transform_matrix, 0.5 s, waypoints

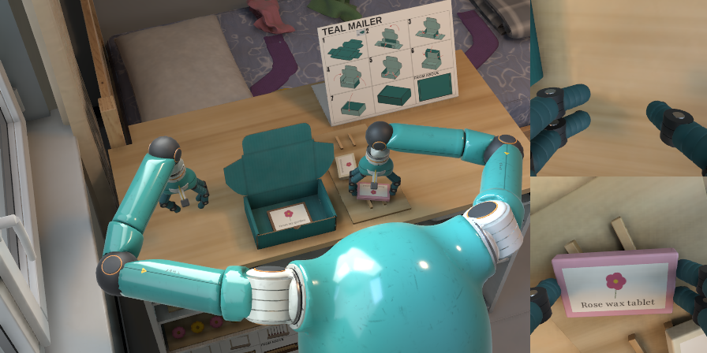R 462 -176 833, 6 -3 -100, 41 91 -1, 86, tips 0 -53 146, 12 49 146, -12 50 147. L 481 329 951, 9 -13 -99, 2 99 -13, 43, tips 0 30 145, 12 -29 147, -12 -30 147. Base. Camera -652 422 2374, 62 -16 -76, -29 -96 -3
right matrix: -0.912 0.406 0.061 0.462 0.405 0.914 -0.034 -0.176 -0.070 -0.006 -0.998 0.833; gripper: 0.086; thumb: 0.000 -0.053 0.146; index: 0.012 0.049 0.146; middle: -0.012 0.050 0.147
left matrix: -0.996 0.020 0.089 0.481 0.008 0.991 -0.134 0.329 -0.090 -0.132 -0.987 0.951; gripper: 0.043; thumb: 0.000 0.030 0.145; index: 0.012 -0.029 0.147; middle: -0.012 -0.030 0.147
base: 0.000 0.000 0.000

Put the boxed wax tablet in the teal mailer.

right matrix: -0.912 0.406 0.061 0.462 0.405 0.914 -0.033 -0.174 -0.069 -0.006 -0.998 0.872; gripper: 0.070; thumb: 0.000 -0.035 0.145; index: 0.012 0.034 0.146; middle: -0.012 0.036 0.147
left matrix: -0.997 0.013 0.082 0.482 0.003 0.992 -0.128 0.329 -0.083 -0.127 -0.988 0.950; index: 0.012 -0.030 0.147; middle: -0.012 -0.029 0.147
base: -0.001 0.000 0.000
